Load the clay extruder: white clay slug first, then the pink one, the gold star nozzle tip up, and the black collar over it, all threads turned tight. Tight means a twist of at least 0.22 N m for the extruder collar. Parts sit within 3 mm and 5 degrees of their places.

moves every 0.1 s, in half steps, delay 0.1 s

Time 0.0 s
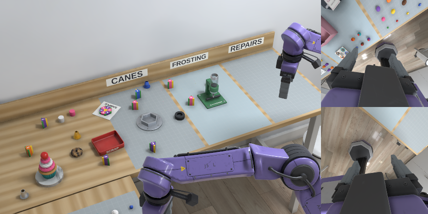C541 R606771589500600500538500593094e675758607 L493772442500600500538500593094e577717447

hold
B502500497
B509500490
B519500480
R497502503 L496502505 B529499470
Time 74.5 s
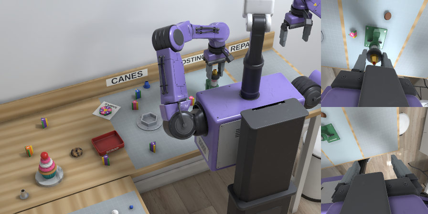C541 R628771664500600500594500533094e688759624 L549810661500600501596500528044e501724600

L501500498498638499500
L501500498500638500500e451552530
L501500498500636500500
L501500498500636500500
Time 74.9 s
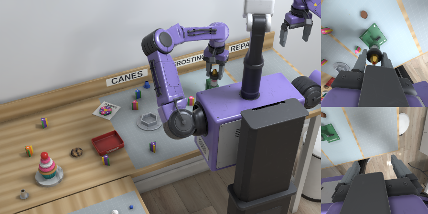C541 R628771664500600500594500533094e688759624 L549810661500600500585500447044e491732605

L500500500500636500500e463556526
L500500500500638500500
L500500500500636500500e468562526
L500500500498636499500
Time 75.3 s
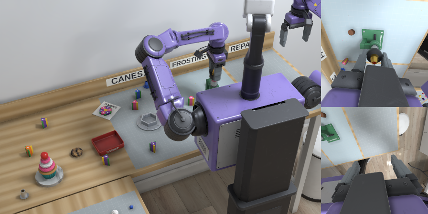C541 R628771664500600500594500533094e688759624 L549811661500600500518500402044e484742609

L500500500498636499500e478560521
L500500500498638499500
L500500500500638500500e486560518
L500500500500638500500
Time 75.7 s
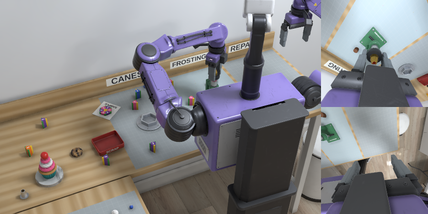C541 R628771664500600500594500533094e688759624 L549811661500600500439500421044e480752613

L500500500500636500500e493562517
L500500500500636500500
L500500500500636500500e498564514
L500500500500638500500
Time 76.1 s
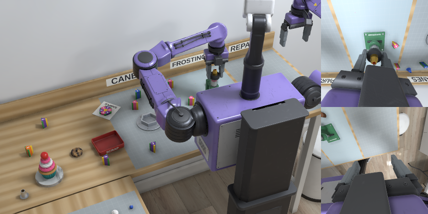C541 R628771664500600500594500533094e688759624 L549811661500600500400500492044e479762616

L500500500500630500500
L500500500500590500500e504536506
L500500500500548500500
hold
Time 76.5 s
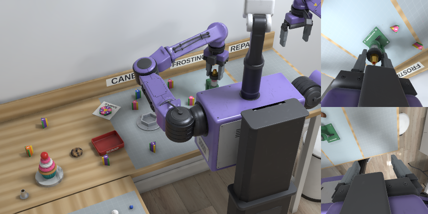C541 R628771664500600500594500533094e688759624 L549811661500600500417500556045e479771617

hold
hold
L498500499500504500511
hold
hold
